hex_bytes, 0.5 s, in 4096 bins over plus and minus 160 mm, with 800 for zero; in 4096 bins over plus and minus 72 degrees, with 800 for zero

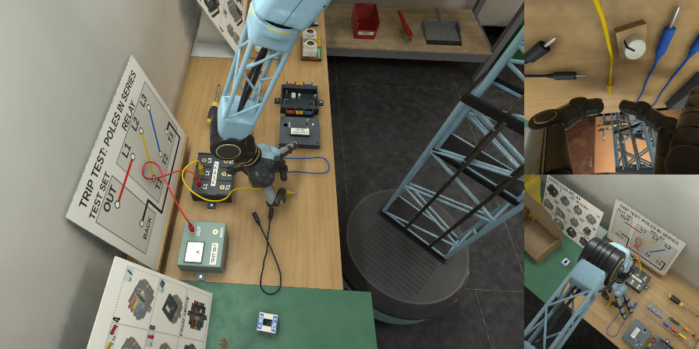R 70 825 482, 51 86 5, 11 -12 99, 23, tips 0 -24 158, 30 125 157, 0 22 160, -30 125 157. Camera 872, 1 85 53, 100 -1 0

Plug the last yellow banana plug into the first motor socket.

8CC7CA967800800800D97800800800800800800800800800800800800
